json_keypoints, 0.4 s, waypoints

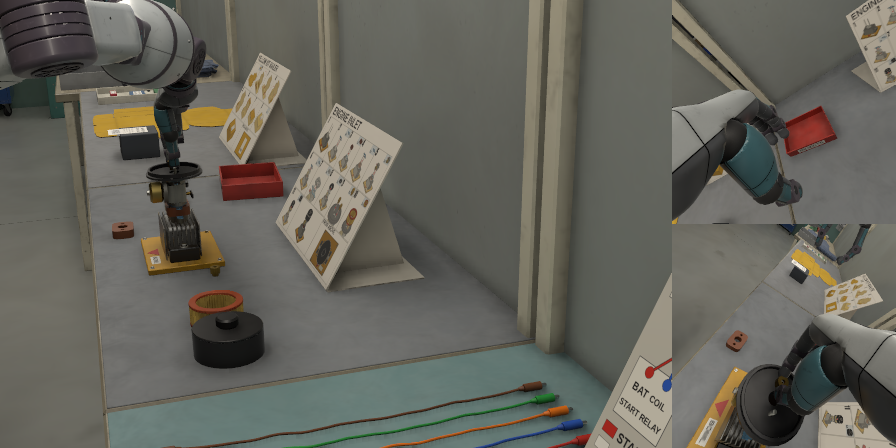R 594 -64 199, 0 0 -100, 8 100 0, 2, tips 20 42 152, 25 74 154, 9 54 86. L 607 360 314, 0 0 -100, -100 0 0, 70, tips 21 -13 153, 34 -103 155, 9 -103 154. Base. Camera 382 -1827 628, 28 91 -31, 95 -31 -3
{"right": {"points": [594.2, -64.1, 319.3, 593.1, -74.7, 199.3, 594.8, -53.0, 199.3], "thumb": [19.5, 41.8, 152.3], "index": [24.9, 73.9, 154.3], "middle": [8.8, 54.0, 85.7]}, "left": {"points": [607.0, 359.6, 434.5, 561.9, 360.0, 314.5, 651.9, 360.1, 314.4], "thumb": [21.4, -12.6, 153.4], "index": [33.6, -102.9, 154.7], "middle": [8.8, -103.0, 154.2]}, "base": [0.0, 0.0, 0.000]}

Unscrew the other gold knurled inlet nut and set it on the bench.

{"right": {"points": [596.1, -62.8, 319.5, 601.5, -71.8, 199.5, 589.4, -55.9, 199.4], "thumb": [24.7, 64.1, 144.3], "index": [28.0, 50.5, 145.4], "middle": [8.8, 54.2, 79.5]}, "left": {"points": [607.7, 359.6, 434.2, 562.2, 359.9, 314.3, 652.7, 360.0, 314.1], "thumb": [21.5, -12.1, 153.4], "index": [33.6, -103.0, 154.8], "middle": [8.8, -102.9, 154.3]}, "base": [0.1, -0.1, 0.000]}
